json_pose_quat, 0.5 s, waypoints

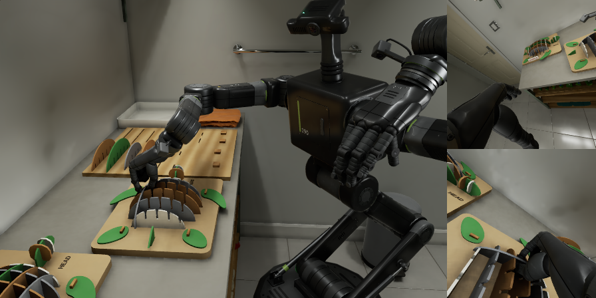R 637 -42 873, 5 -2 -100, 80 -59 6, 0, tips 15 37 125, 16 57 126, 6 44 68, -10 41 61, -22 40 55. L 378 472 1109, 0 0 -100, -100 0 0, 96, tips 15 12 123, 21 -106 124, 4 -106 125, -13 -107 122, -28 -104 102. Base. Camera 818 863 1362, -39 -84 -38, -90 43 -1
{"right": {"position": [0.637, -0.042, 0.873], "rotation": [0.023, 0.892, 0.452, 0.017], "gripper": 0.000, "thumb": [0.015, 0.037, 0.125], "index": [0.016, 0.057, 0.126], "middle": [0.006, 0.044, 0.068], "ring": [-0.010, 0.041, 0.061], "little": [-0.022, 0.040, 0.055]}, "left": {"position": [0.378, 0.472, 1.109], "rotation": [0.002, 0.707, -0.707, 0.000], "gripper": 0.096, "thumb": [0.015, 0.012, 0.123], "index": [0.021, -0.106, 0.124], "middle": [0.004, -0.106, 0.125], "ring": [-0.013, -0.107, 0.122], "little": [-0.028, -0.104, 0.102]}, "base": [0.000, 0.000, 0.000]}

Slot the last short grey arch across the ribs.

{"right": {"position": [0.631, -0.089, 0.917], "rotation": [0.023, 0.892, 0.452, 0.018], "gripper": 0.011, "thumb": [0.015, 0.029, 0.125], "index": [0.015, 0.064, 0.126], "middle": [0.007, 0.044, 0.071], "ring": [-0.010, 0.040, 0.065], "little": [-0.021, 0.039, 0.059]}, "left": {"position": [0.378, 0.473, 1.109], "rotation": [0.001, 0.707, -0.707, 0.000]}}
